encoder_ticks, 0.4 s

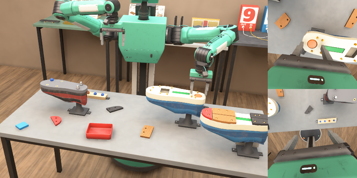R joints 127 37 -95 106 -57 98 -110, 483 -134 394, 0 0 -100, 0 -100 0, 110. L joints 113 48 -113 83 106 -86 25, 662 361 212, -1 0 -100, -10 -99 0, 64. Torso joints 562. Base. Camera 2044 176 907, -89 -10 -45, -13 99 2
3492,2464,965,3249,1400,3166,798,110,3331,2592,759,2988,3251,1064,2338,64,562,0,0,2048

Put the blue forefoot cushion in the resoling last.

3492,2463,965,3248,1400,3166,798,110,3381,2581,769,2965,3276,1010,2327,110,561,0,0,2048
